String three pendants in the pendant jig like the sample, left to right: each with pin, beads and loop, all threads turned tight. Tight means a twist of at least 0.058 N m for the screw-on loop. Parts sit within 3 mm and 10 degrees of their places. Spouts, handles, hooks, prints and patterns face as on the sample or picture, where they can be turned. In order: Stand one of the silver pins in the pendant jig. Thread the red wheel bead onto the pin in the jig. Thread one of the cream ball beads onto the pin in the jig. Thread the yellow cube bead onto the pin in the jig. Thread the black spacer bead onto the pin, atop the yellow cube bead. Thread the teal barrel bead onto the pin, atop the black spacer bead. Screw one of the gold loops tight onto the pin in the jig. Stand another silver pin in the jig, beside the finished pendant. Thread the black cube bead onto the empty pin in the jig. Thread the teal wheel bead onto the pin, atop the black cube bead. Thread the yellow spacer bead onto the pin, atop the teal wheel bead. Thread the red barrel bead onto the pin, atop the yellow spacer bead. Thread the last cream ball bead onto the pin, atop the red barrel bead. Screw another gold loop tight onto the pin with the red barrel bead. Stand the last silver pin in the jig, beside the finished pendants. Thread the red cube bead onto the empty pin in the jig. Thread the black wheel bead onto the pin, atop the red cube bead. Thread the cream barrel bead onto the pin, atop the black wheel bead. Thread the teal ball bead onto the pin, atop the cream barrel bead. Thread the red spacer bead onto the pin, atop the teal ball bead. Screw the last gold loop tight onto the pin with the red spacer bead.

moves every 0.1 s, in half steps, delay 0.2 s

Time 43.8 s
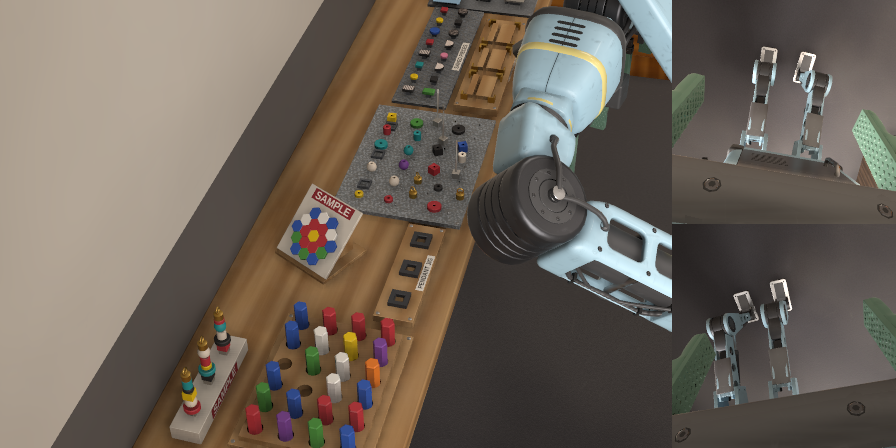C541 R600745610500600500549500587110e658707657 L567729540500600500548500588110e539694472

hold
B504500506
B516499521
B529498538
B539497550
B542497554
B537498548
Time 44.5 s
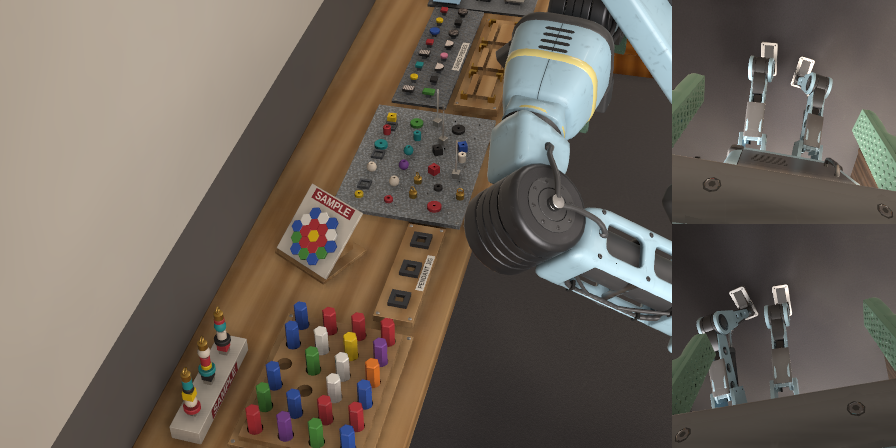C541 R587744610499600500542500591110e644707661 L559728537500600500541500591110e537693468

B526498535
B511499516
hold
hold
hold
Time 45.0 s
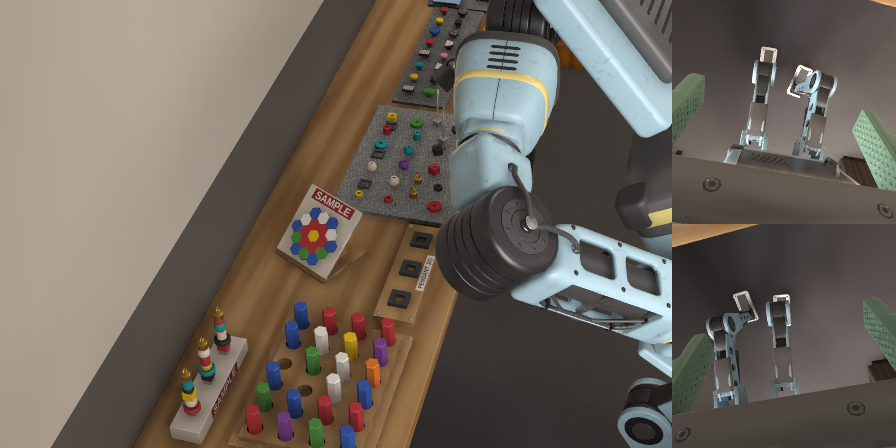C541 R561745608500600500530500595110e608707666 L543729533501600500529500596110e531694459

hold
hold
hold
hold
R492508504500500500460 L496504486
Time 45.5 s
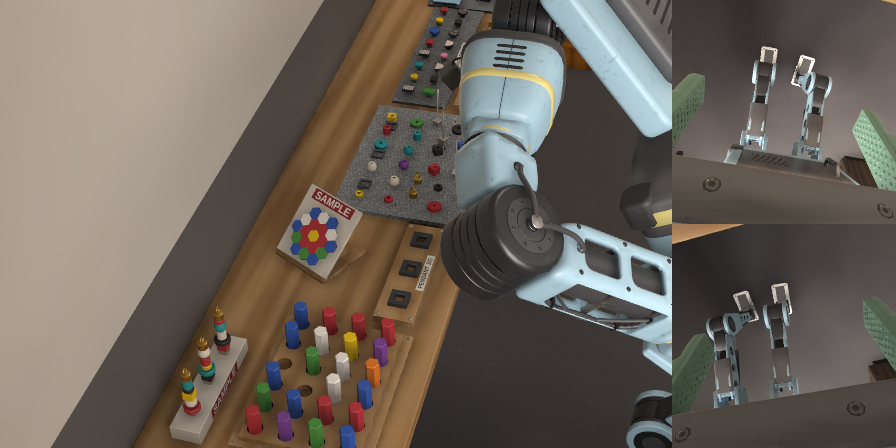C541 R563745608500600500530500595110e610707666 L545729532500600500529500596110e532694460

R478518510500500500460 L488508471
R461534517500498500460 L480514445
R446548524500498500460 L475520422e506532422
R436558528500498500460 L471522409e514536410
R433562531500496500462 L468524403e519544407
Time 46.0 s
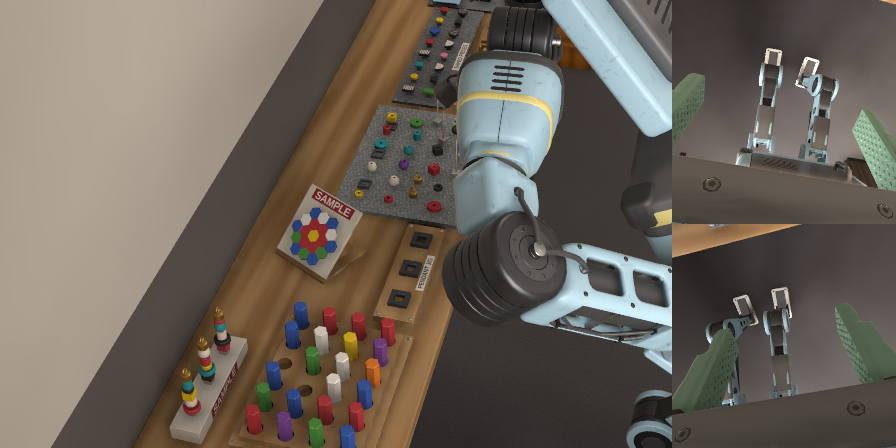C541 R557750611500600500529500596066e608709666 L542731524500600500529500596110e531697453

R431566532 L467526401e524552407
R433572531500498500500 L467526401e533550412
R446572524501496503500 L470524406e538544422
R460568519 L474522418
R477552512 L482514439
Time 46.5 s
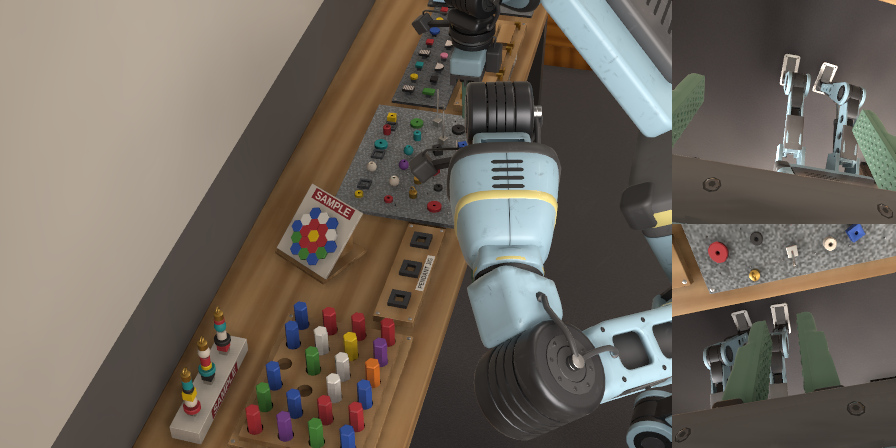C541 R539769619501600500527500596021e600718665 L533738497501600501529499596110e538709427

R492536504500500500500 L487508462
R497516501 L495504484
L499502496
L500500500
hold
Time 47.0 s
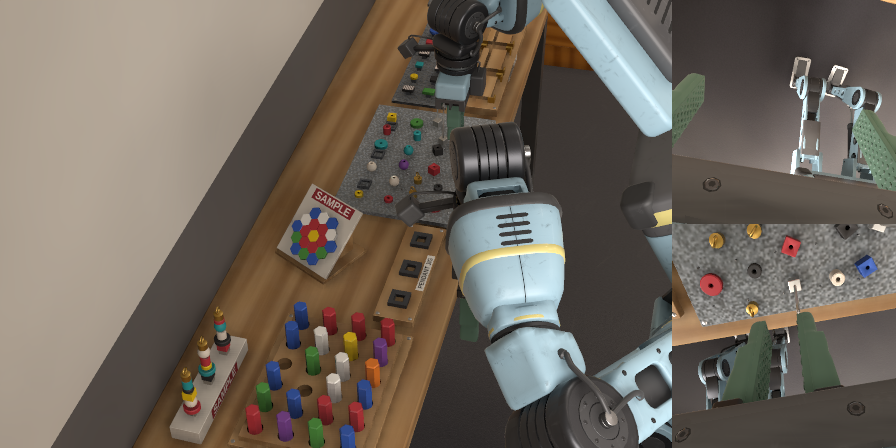C541 R534779621500600500526500597021e597724665 L530741485501600500529499596110e544717416

R501500503
R503500509
R504502514500498500500
R504514514
R503528509e505506504
R501546504
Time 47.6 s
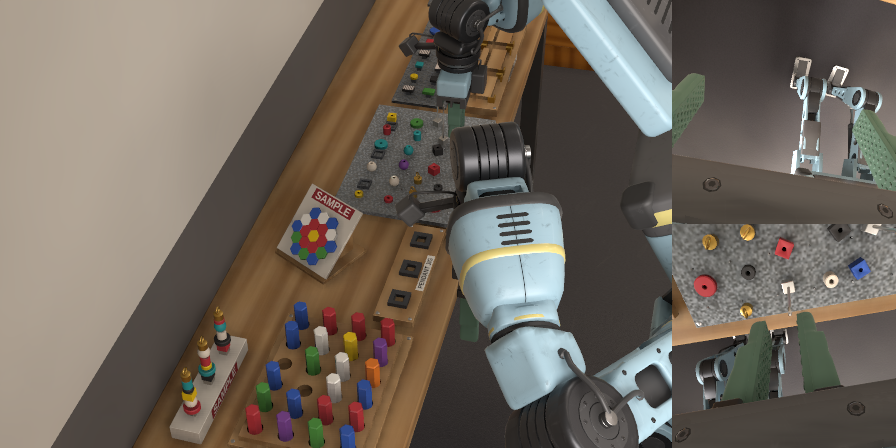C541 R535779623500600500525500597021e598724666 L530741485501600500529500596110e544717416

R500556500
R500560500
R500554500
R500538500
R500520500
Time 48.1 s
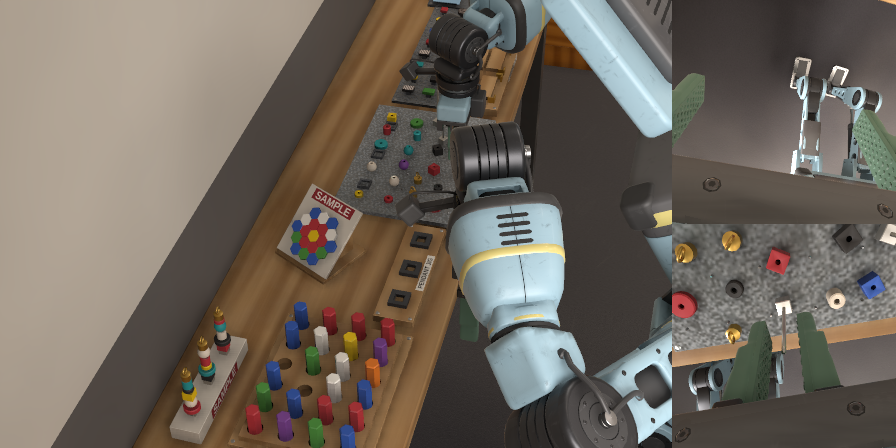C541 R535793624500600500525500597021e598729666 L530741485501600500529500596110e544717416

R500508500
hold
hold
R500500500500498500479
hold
hold
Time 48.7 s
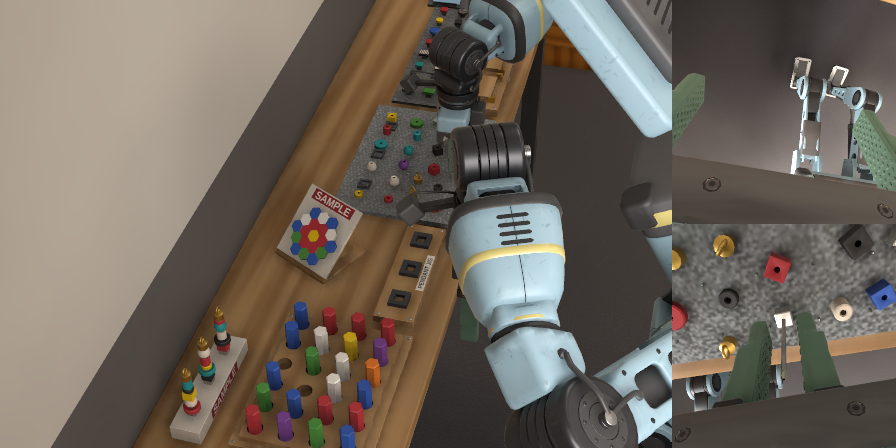C541 R535797624500600500525500597021e597732667 L530741485501600500529500596110e544717416

hold
hold
hold
R501486498
R498472493
R489460469e481476488
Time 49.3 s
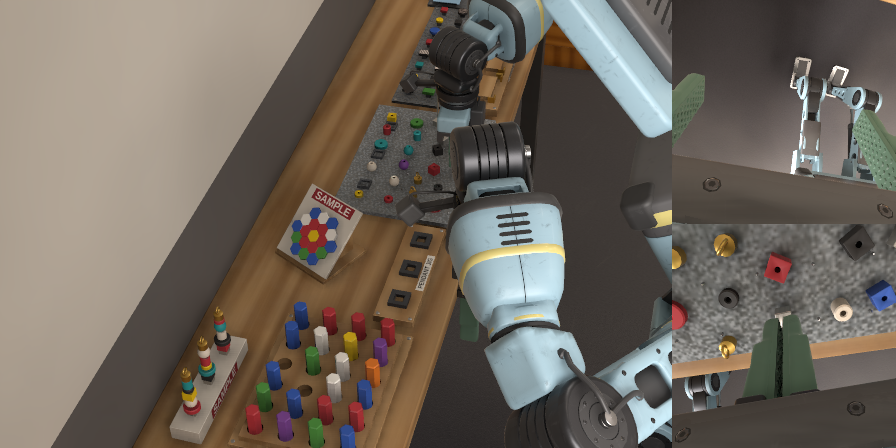C541 R535797624500600500524500597002e597732667 L530741485501600500529500596110e544717416

R479456443500502500500e462472473
R472462419e444478459
R468474405e433482447
R466482398498502499500e430484437
R464486398
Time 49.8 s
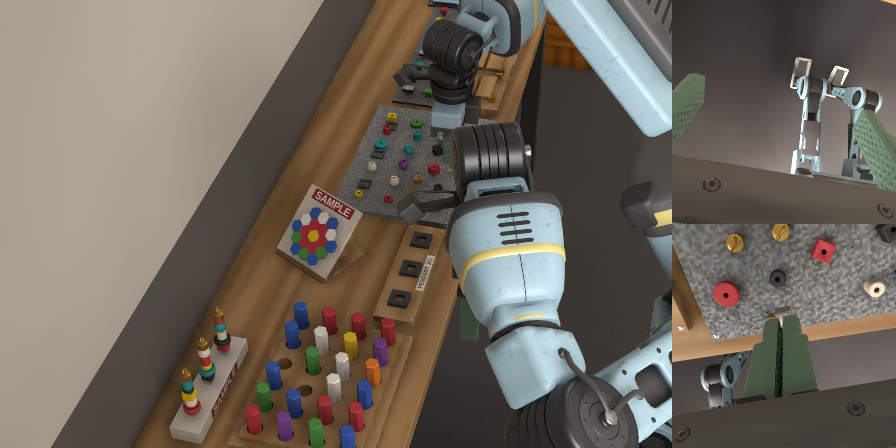C541 R531787613500600500525500597002e590726661 L530741485501600500529500596110e544717416

R464492398500502500500
R464494396
R464496396499502502500
R464496398e450494414
R464500398500502500500
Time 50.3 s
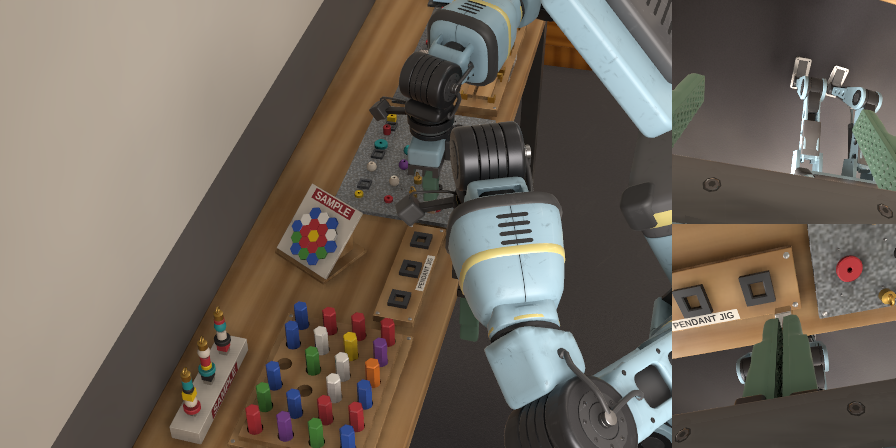C541 R521784585501600500526499596002e571724641 L530741485501600500529500596110e544717416

R465506400500502500500
R468518405
R472524419499502502500
R481528448
R491526476
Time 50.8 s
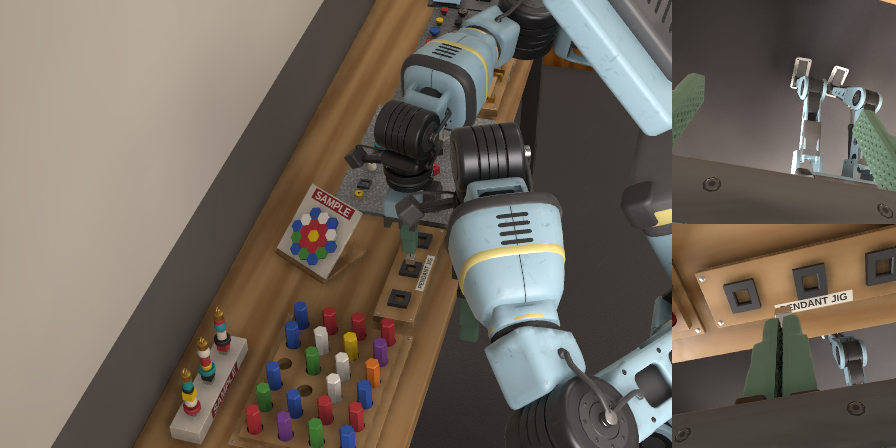C541 R511785557500600501528499596002e559725616 L530741485501600500529500596110e544717416

R497516495
R500506500
hold
hold
R494508504
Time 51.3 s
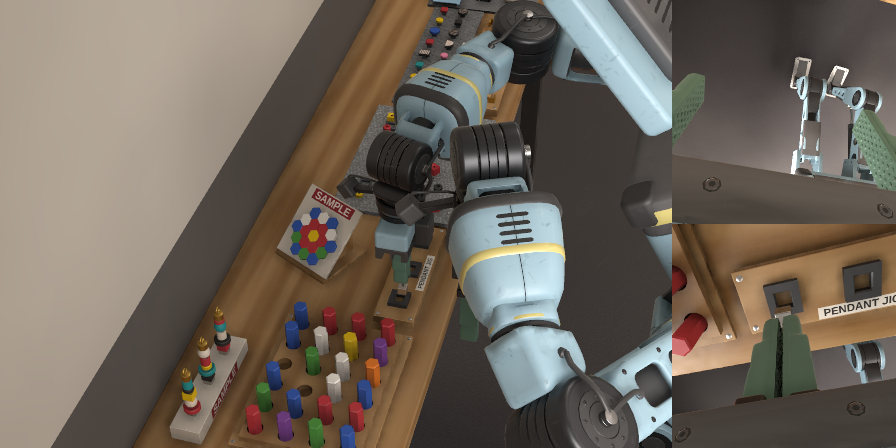C541 R509791550500600500529500596002e557729608 L530741485501600500529500596110e544717416

R489516507
R492518504
R498518499
R500516500
R500512500
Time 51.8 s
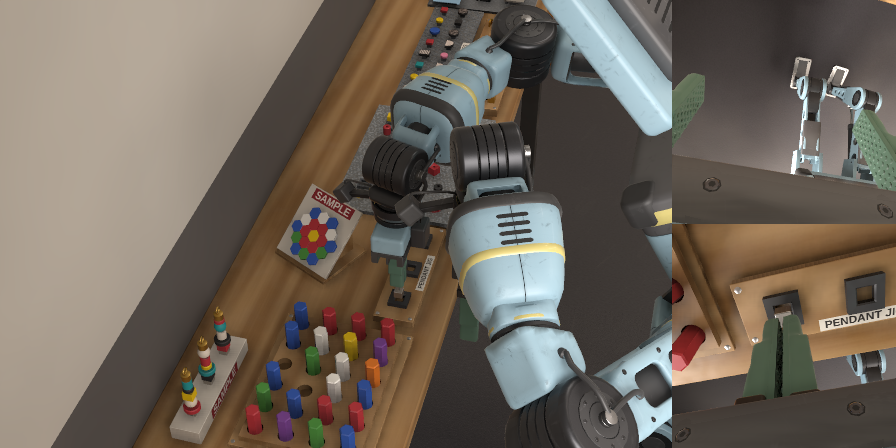C541 R507794550500600500529500596002e557730608 L530741485501600500529500596110e544717416

R500506500
hold
hold
R500502500500500500512
hold
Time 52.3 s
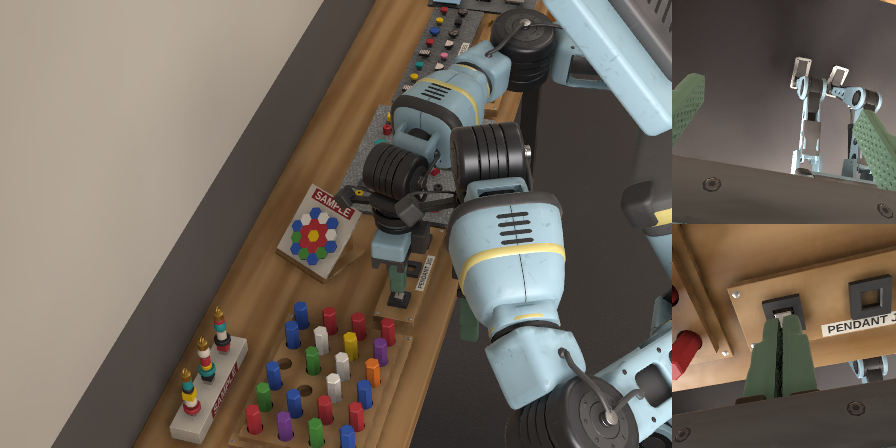C541 R507796550500600500529500596002e556732608 L530741485501600500529500596110e544717416

hold
hold
R500492500
R500478500
R499458502
R500438500
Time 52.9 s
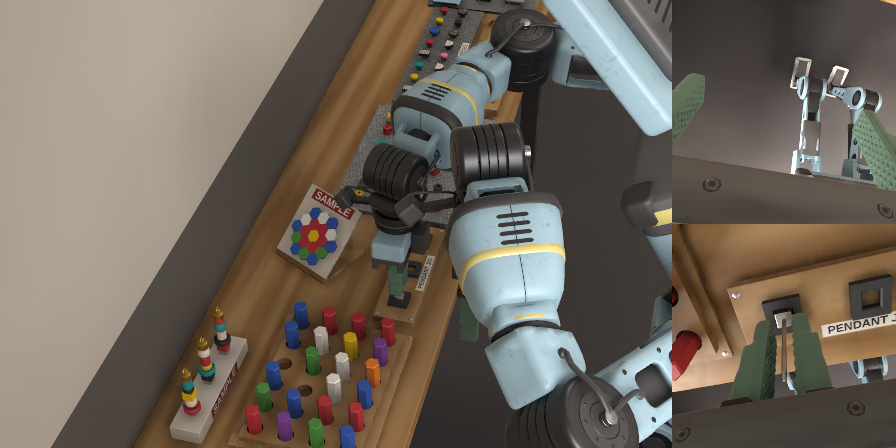C541 R507796550500600500529500596014e556732608 L530741485501600500529500596110e544717416

R503432505
R505444516
R512464540500500500519e514472540
R522484568
R530498590
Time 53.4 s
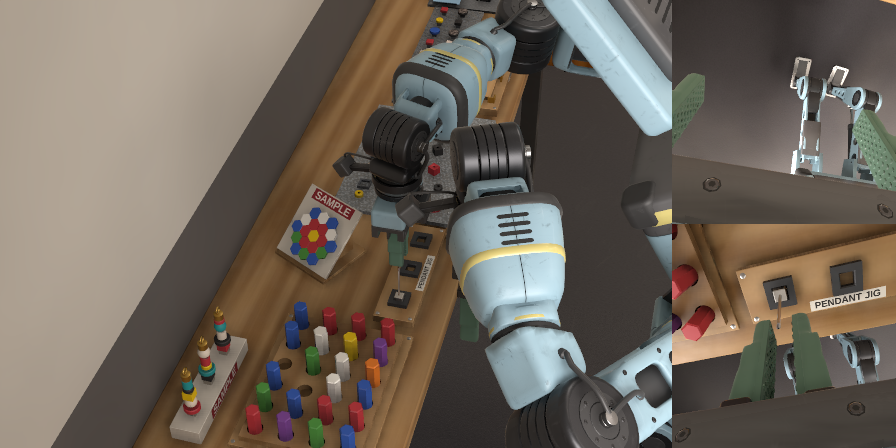C541 R508781552500600500529500596014e558724610 L530741485501600500529500596110e544717416

R531508598
R532516601
R531520598
R531526598e551506582
R532532597
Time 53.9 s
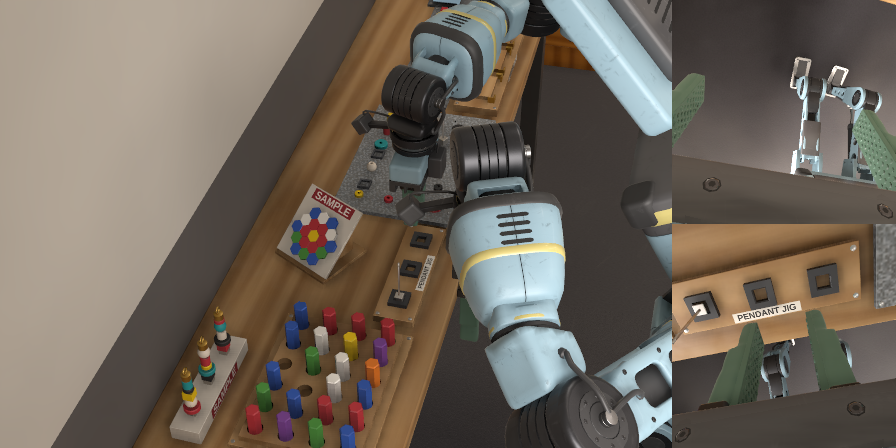C541 R515780573499600500529500596033e566722633 L530741485501600500529500596110e544717416

R530540590
R523552577
R516552554
R508540526
R504526508
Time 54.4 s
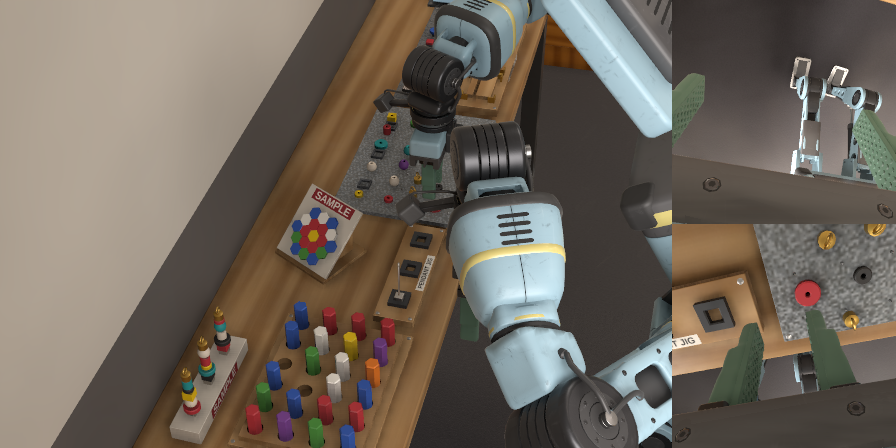C541 R524791600500600500529500596033e579728652 L530741485501600500529500596110e544717416

R500510500
hold
hold
R497508501
R497516501
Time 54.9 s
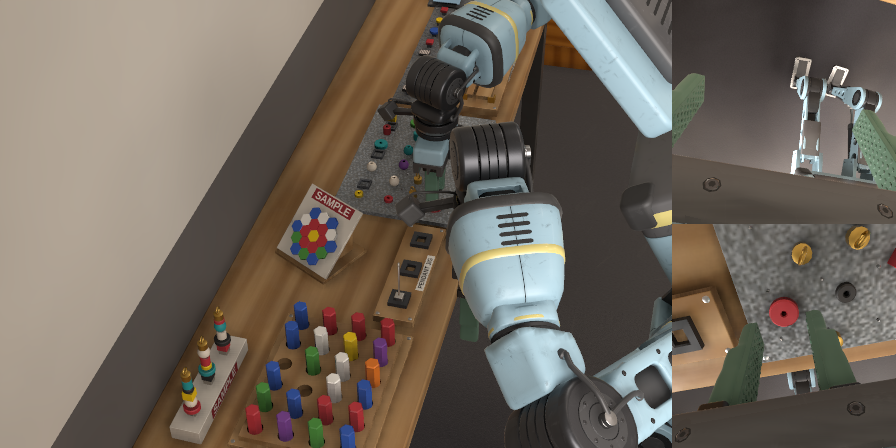C541 R525797604500600500529500596033e581731654 L530741485501600500529500596110e544717416

R500526500
R500530500
R500524500
R500514500
hold
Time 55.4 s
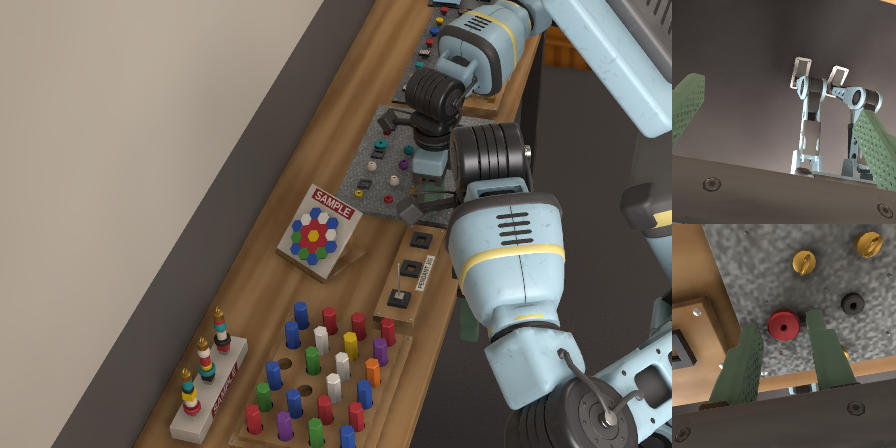C541 R525803604500600500529500596033e581733654 L530741485501600500529500596110e544717416

hold
R500500500500500500486
hold
hold
hold
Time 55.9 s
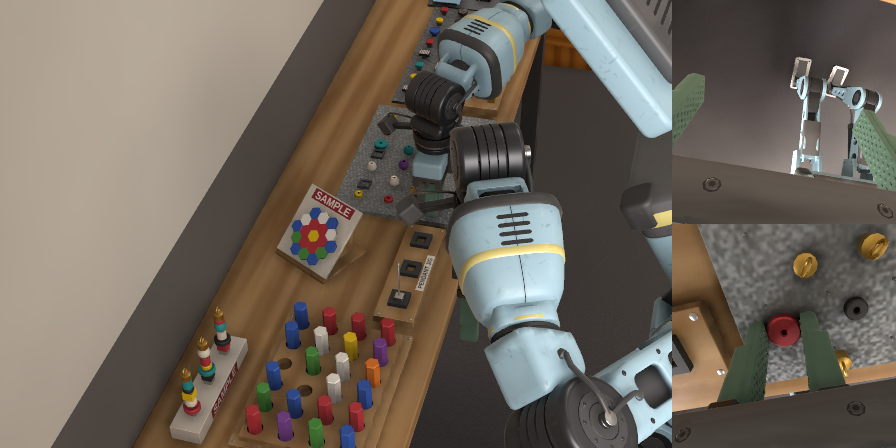C541 R525804604500600500529500596024e580734654 L530741485501600500529500596110e544717416

hold
R500500500500500500495
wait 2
R500488500
R499472496
R494452481e493468489
R488438465
R481438443
R474446424
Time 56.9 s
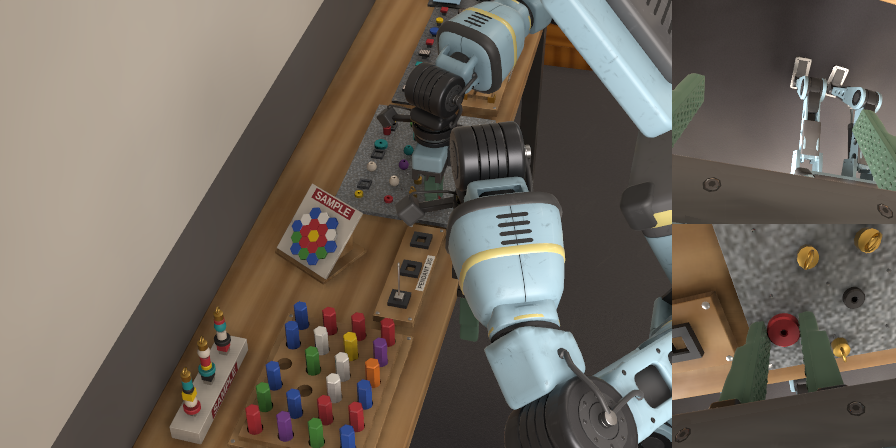C541 R524798602500600500529500596023e580731653 L530741485501600500529500596110e544717416

R471452415
R470458412
R468464410
R469468408e459482417
R469472408e463482412
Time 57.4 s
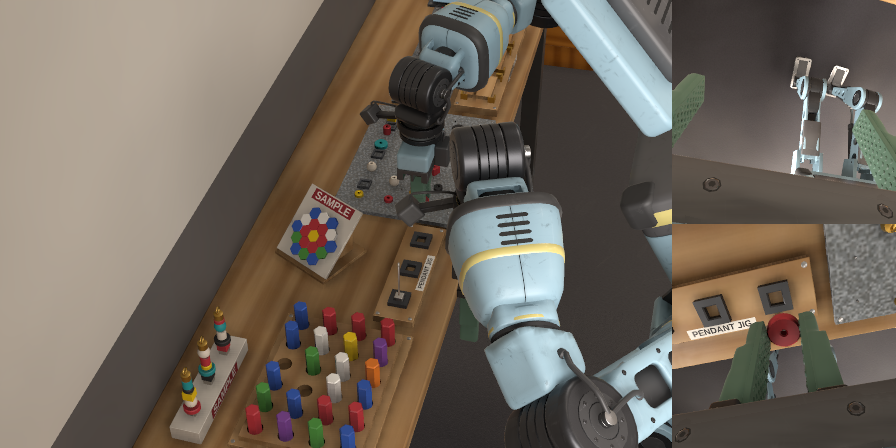C541 R517783582500600500529500596023e569724638 L530741485501600500529500596110e544717416

R468474410e471488415
R472484417e476494419
R475498427
R484510453
R493516477
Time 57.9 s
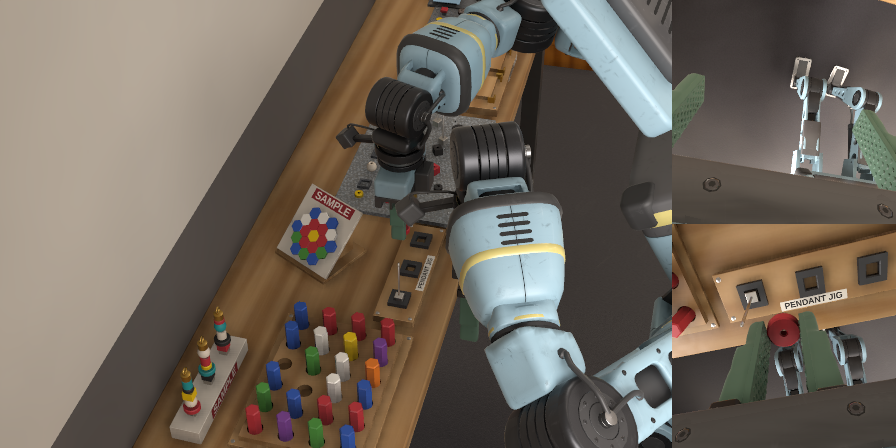C541 R508776558500600500529500596023e560720614 L530741485501600500529500596110e544717416

R496512494
R498504499
hold
hold
R504508499
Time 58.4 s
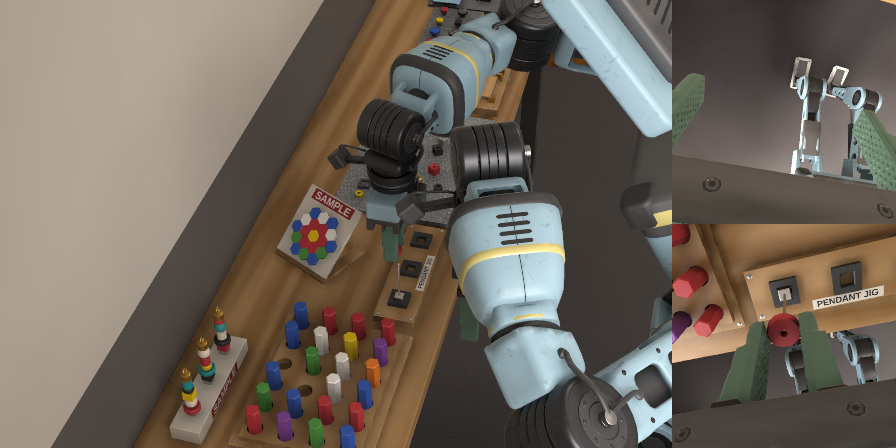C541 R506778551500600500529500596023e558722607 L530741485501600500529500596110e544717416

R509518497
R508522496
R503520499
R500520500
R500524500
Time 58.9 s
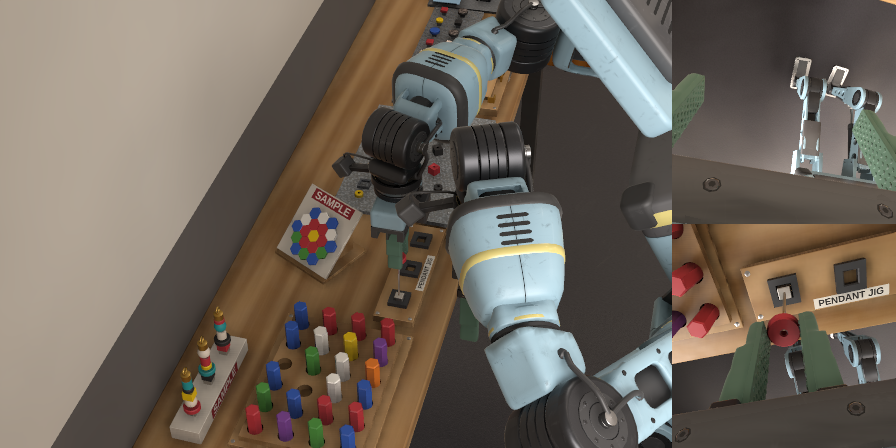C541 R507782550500600500529500596023e557724607 L530741485501600500529500596110e544717416

R500536500
R500548500
R500554500
R500550500
R500538500
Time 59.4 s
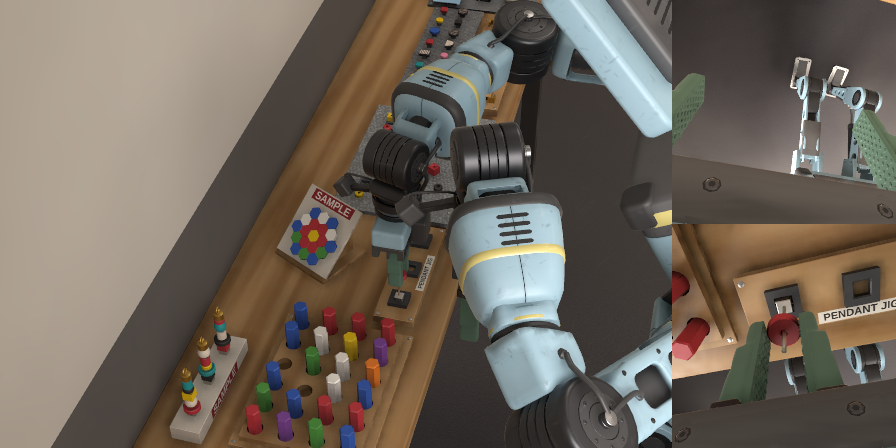C541 R507792550500600500529500596023e557728608 L530741485501600500529500596110e544717416

R500524500
R500510500
hold
hold
R500500500498502499510
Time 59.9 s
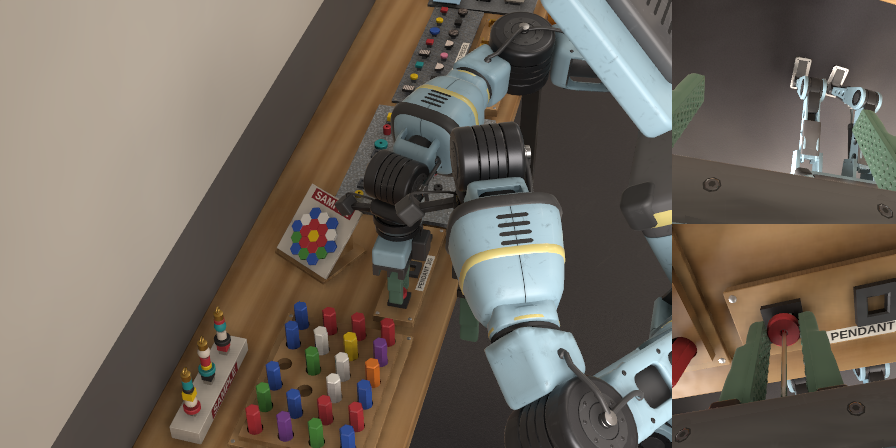C541 R507799550500600500529500596023e556733608 L530741485501600500529500596110e544717416

R500500500498502499508
R500500500500500500500
hold
R500492500
R500478500
R500456500
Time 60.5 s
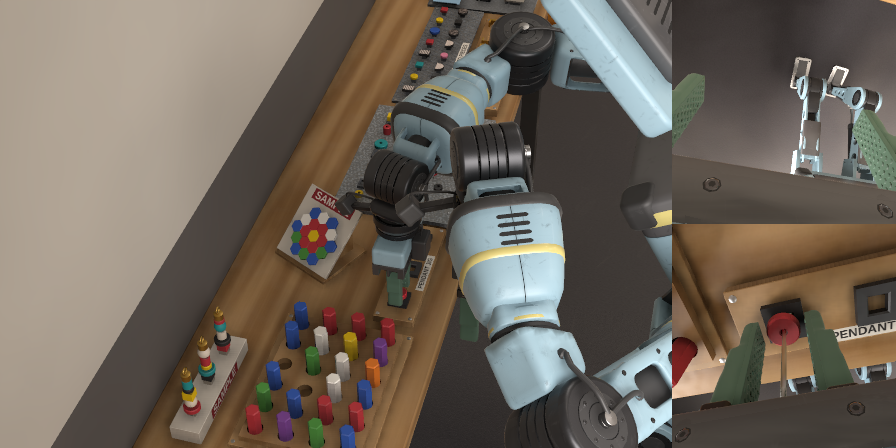C541 R507799550500600500529500596031e556733608 L530741485501600500529500596110e544717416

R500430500
R501424504
R499434510
R496454530501500498496
R493472561
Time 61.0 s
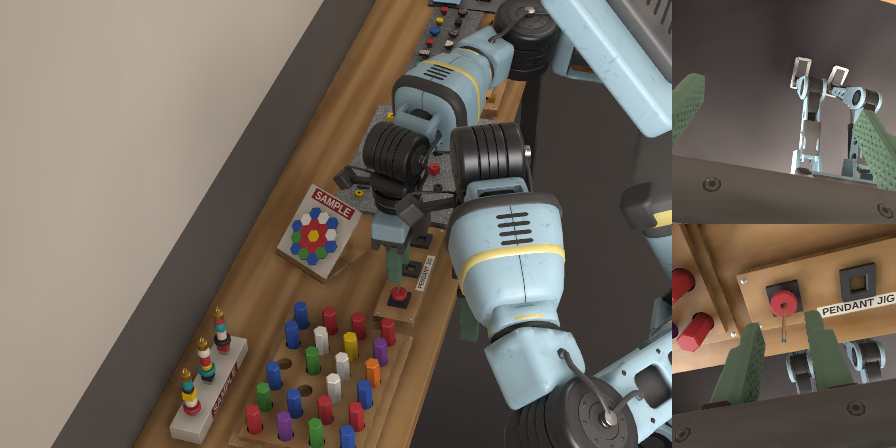C541 R507785550500600500529500596031e557726608 L530741485501600500529500596110e544717416

R491488587500502500500e516490560
R489498604e521494570
R490506610500502500500e525500571
R488512610500504500500
R488514608
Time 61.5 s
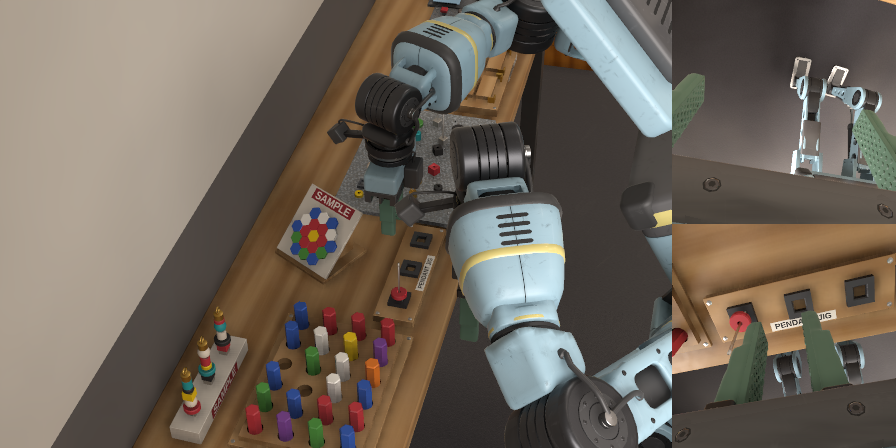C541 R505778569500600500530500595027e561722621 L530741485501600500529500596110e544717416

R488516610500502500500
R488516610500504500500
R490518610
R491522606502502501500
R489526606502504501500
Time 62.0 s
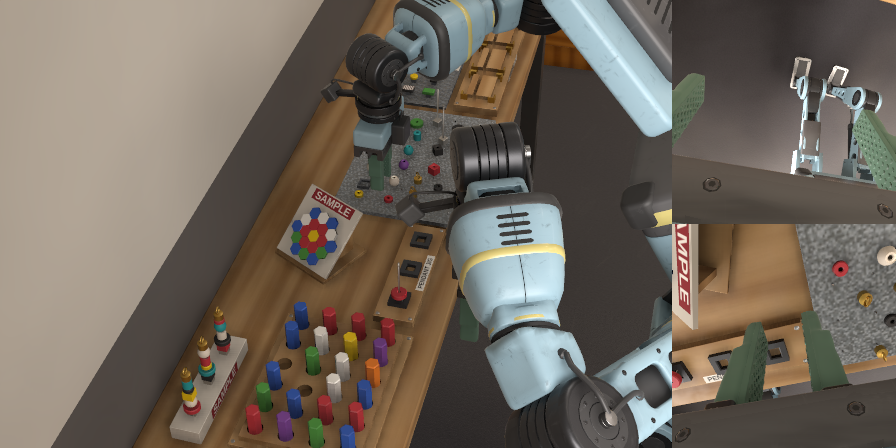C541 R502782599500600499533501594027e568726638 L530741485501600500529500596110e544717416

R489534599
R491546585500502500500
R493548561
R496540532
R497526510e500508500
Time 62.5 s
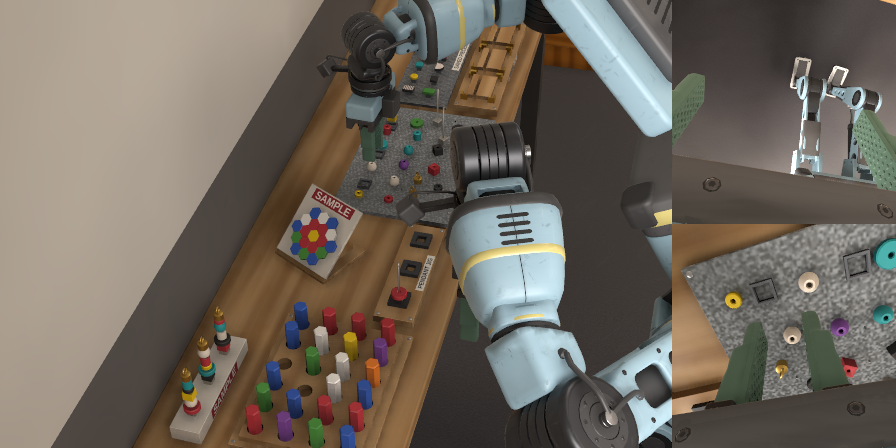C541 R500791626500600499535500594027e574732646 L530741485501600500529500596110e544717416

R499512502e498500499
Re502498501
hold
hold
R502516501
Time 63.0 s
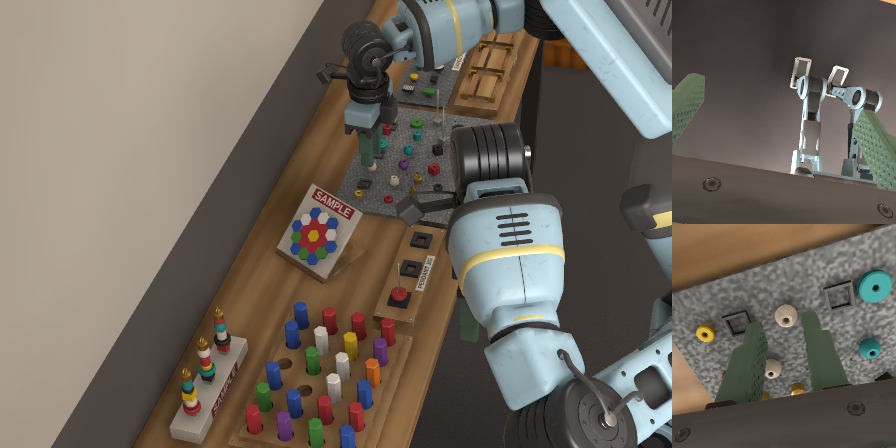C541 R500797631500600500535500594027e574734647 L530741485501600500529500596110e544717416

R501528503
R501530503
R499520502
R500512500
hold
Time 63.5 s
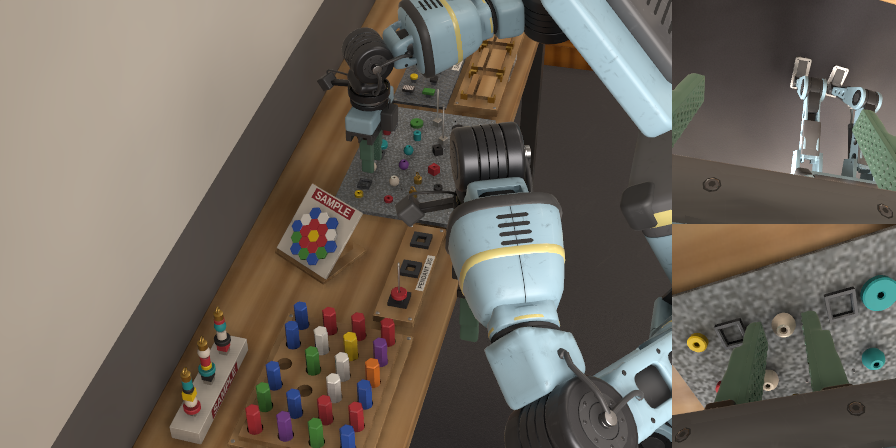C541 R500801631500600500535500594027e574737647 L530741485501600500529500596110e544717416

hold
R500498500500502500486
hold
R500500500500500500500
hold
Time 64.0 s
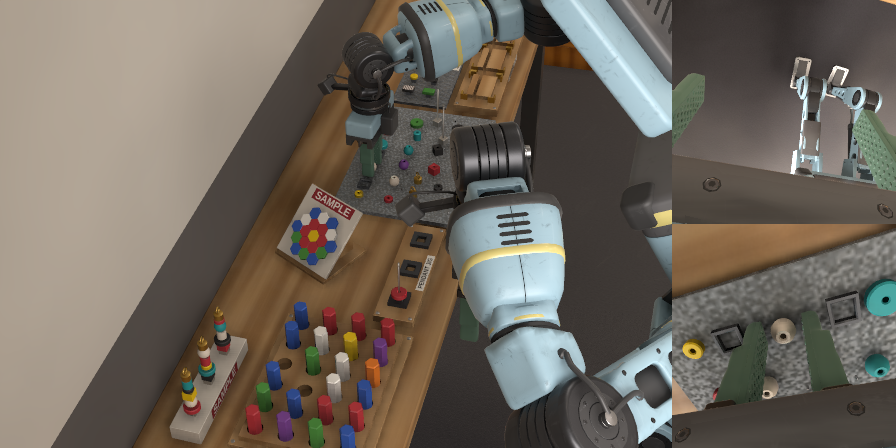C541 R500803631500600500536500593022e574737647 L530741485501600500529500596110e544717416

hold
R500500500500500500496
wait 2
R500488500
R499474496
R501454477
R506442456500498500500
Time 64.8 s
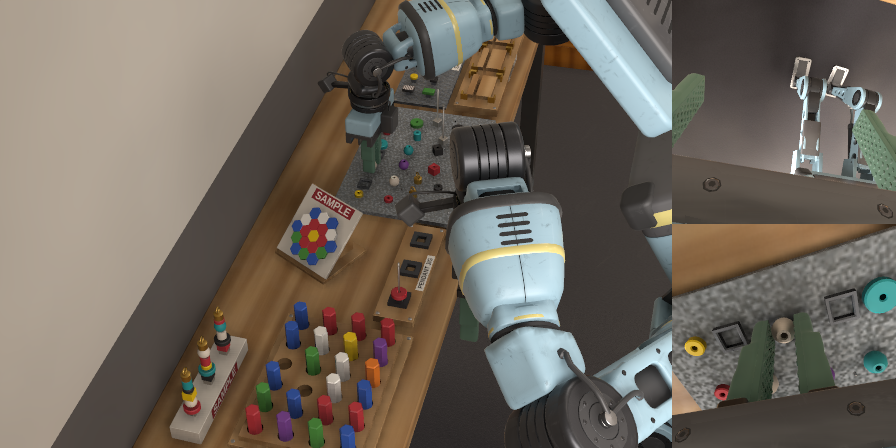C541 R500801631500600500536500593016e574737647 L530741485501600500529500596110e544717416

R507442433
R508452416501498498500
R509462408e484472472
R510466404500498500500e483470469
R511472403498496499500
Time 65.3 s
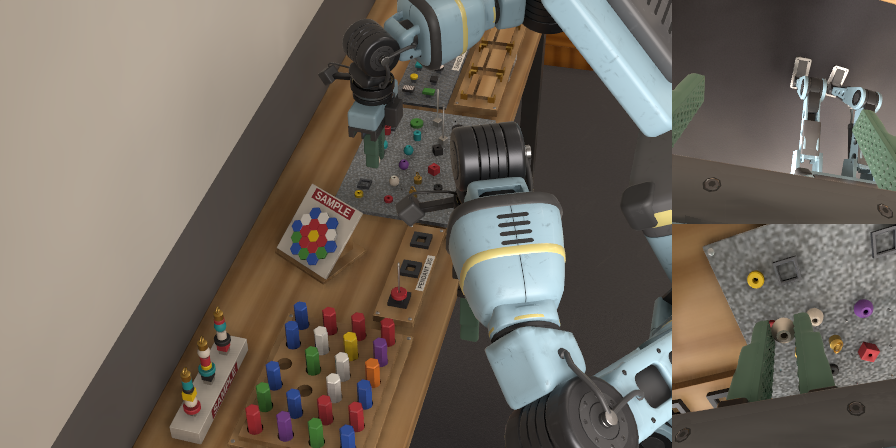C541 R501787615500600500535500594016e572730644 L530741485501600500529500596110e544717416

R509474402
R509476402500498500500
R511478403500498500500
R511478401500496500500
R509478402
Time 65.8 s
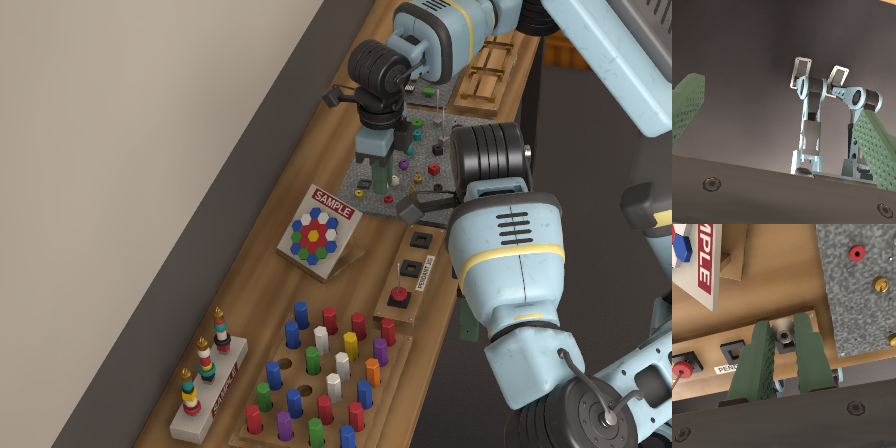C541 R503780590500600500533500595016e566724633 L530741485501600500529500596110e544717416

R509480402498498499500
R511486403498498499500
R509494406
R507502420500498500500e486494439
R505512447
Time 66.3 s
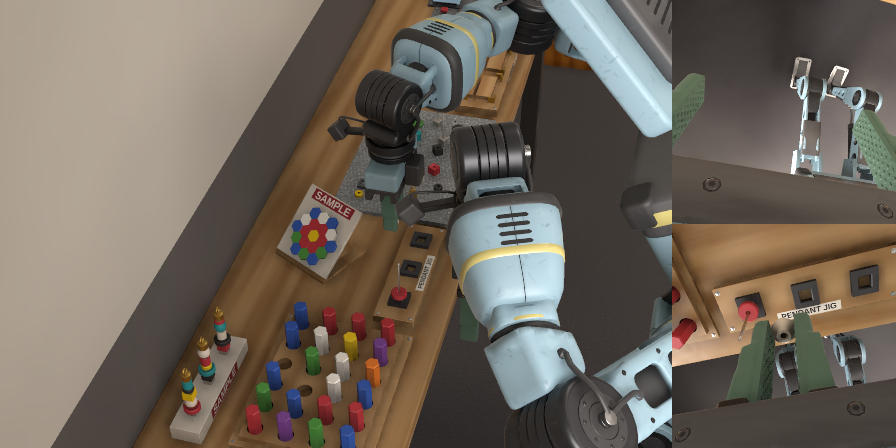C541 R506775560500600500530500595016e560721617 L530741485501600500529500596110e544717416

R502516473
R501512492
hold
hold
R500514500
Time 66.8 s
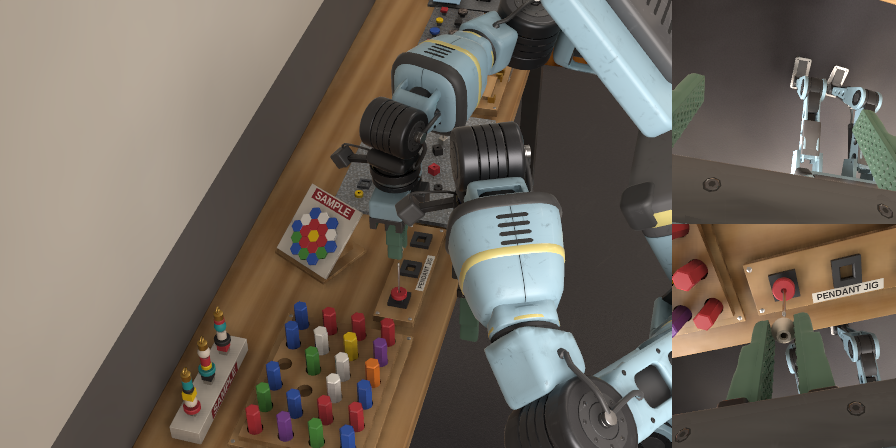C541 R507777550500600500529500596016e558722607 L530741485501600500529500596110e544717416

R500526500
R499526502
R500520500
R500526500
R500536500
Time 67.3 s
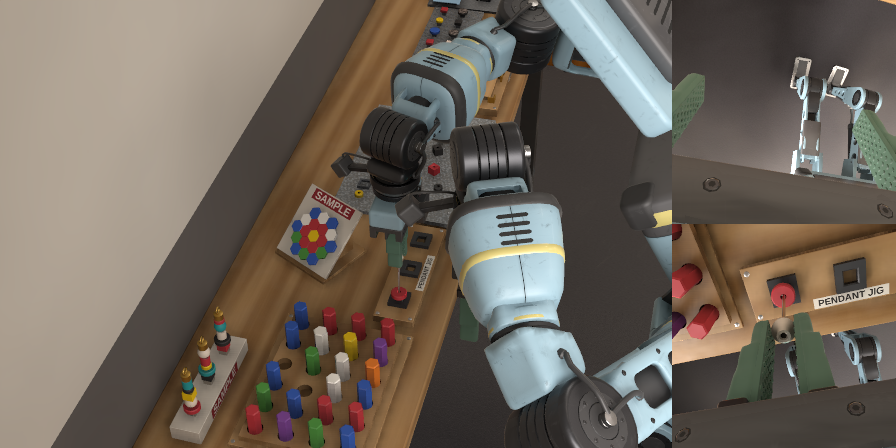C541 R507782550500600500530500596016e557724608 L530741485501600500529500596110e544717416

R500550500
R500556500
R500544500
R500530500
R500514500
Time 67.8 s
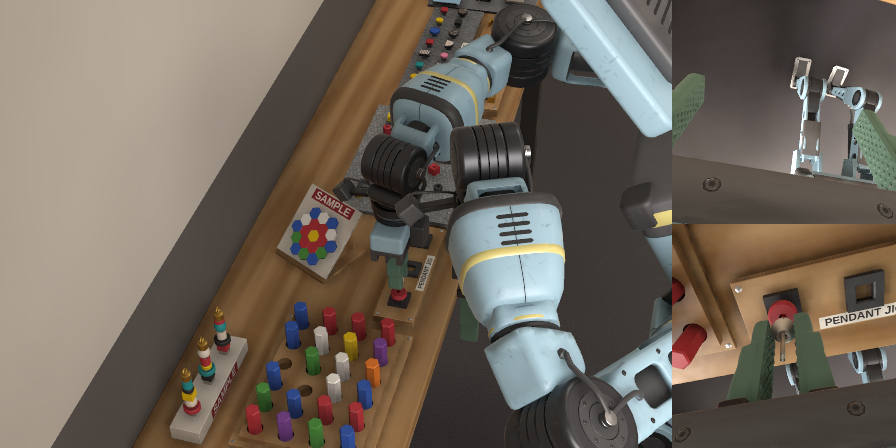C541 R507794550501600500529500596016e557730608 L530741485501600500529500596110e544717416

hold
R500500500
hold
hold
R500500500500500500510
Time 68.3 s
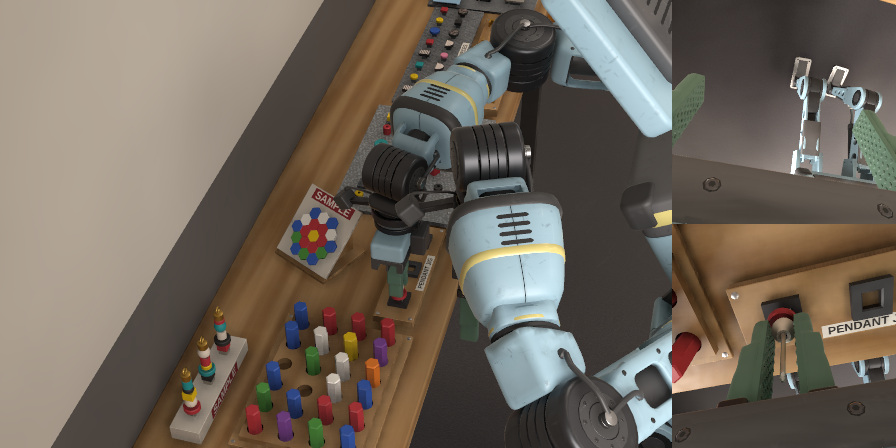C541 R507797550500600500529500596016e556732608 L530741485501600500529500596110e544717416

R500500500500500500509
hold
hold
R500498500
R500486500
R500470500
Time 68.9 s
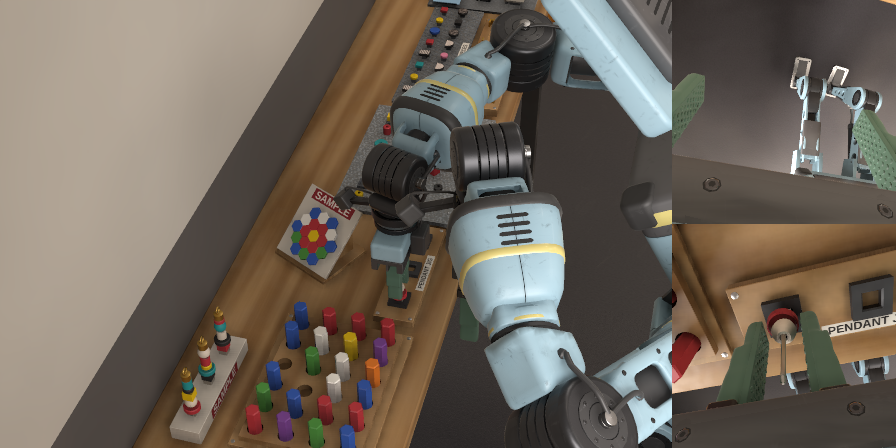C541 R507797550500600500529500596025e556732608 L530741485501600500529500596110e544717416

R499444502
R499426504
R500424513500502500500
R501436530500506500500
R502456559500514500500
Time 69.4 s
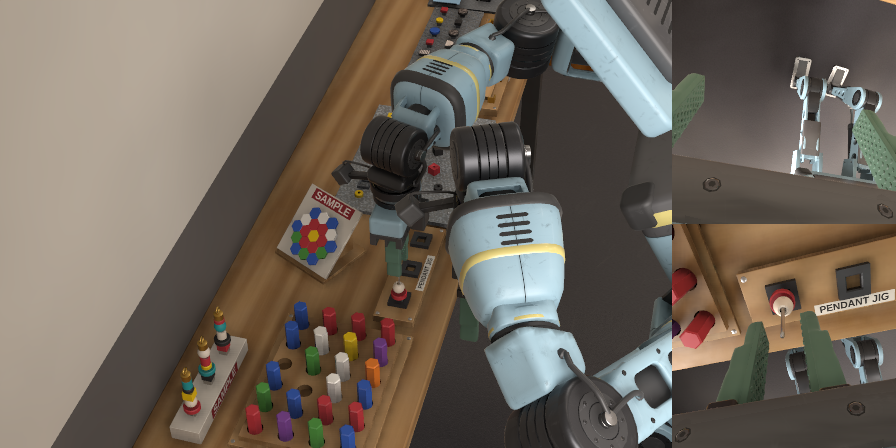C541 R507783551500600500530500596025e557726608 L530741485501600500529500596110e544717416

R501474587500522500500e521480566
R500488603500530500500e528484576
R501500606500538500500
R501510606501542498500
R501512606501544498500
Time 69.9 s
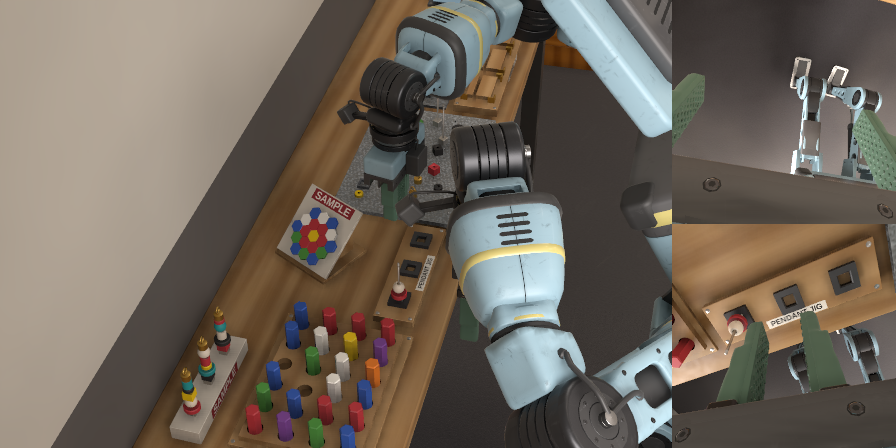C541 R508774572500600500548501588025e562720622 L530741485501600500529500596110e544717416

R502514604500544500500
R501514606502542501500
R501514606503542499500e538502552
R501514606501544498500e537504548
R500512603500544500500e535506543
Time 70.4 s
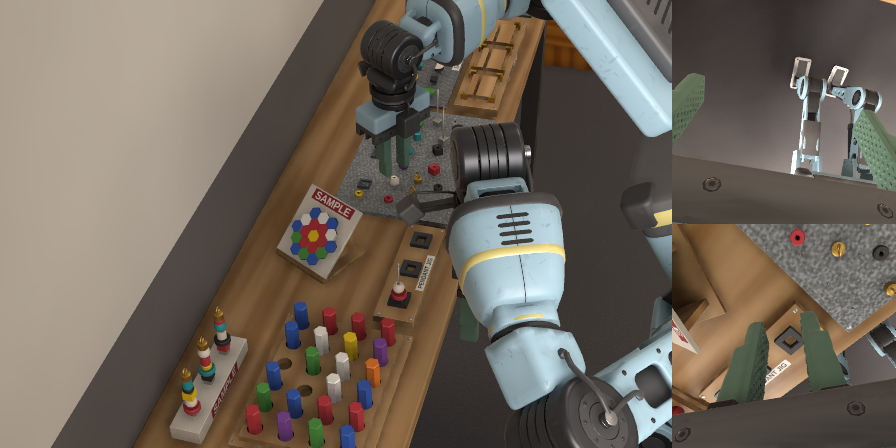C541 R508778601500600500580500561025e571721641 L530741485501600500529500596110e544717416

R501514608500544500500e533510540
R501512606500542500500e531510535
R501514606500542500500e528510530
R501516606502544501500
R501516606502544501500
